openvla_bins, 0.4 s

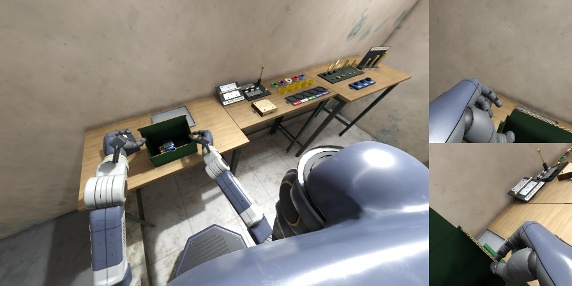R -103 -38 674, -81 -20 55, 51 -68 52, 0, tips 16 37 125, 16 53 126, 6 45 63, -10 43 56, -22 42 51. L -283 -23 509, 23 -31 92, 88 46 -7, 28, tips 15 -17 124, 15 -77 125, 6 -43 74, -10 -40 66, -21 -39 60. Base. Camera 624, 0 -60 -80

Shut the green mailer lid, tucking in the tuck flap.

128 128 128 128 128 128 1 128 128 128 128 128 128 128 128 128 128 128 128 128 128 128 145 98 110 99 114 174 57 128 126 128 129 131 127 128 128 128 128 128 128 128 128 128 128 128 128
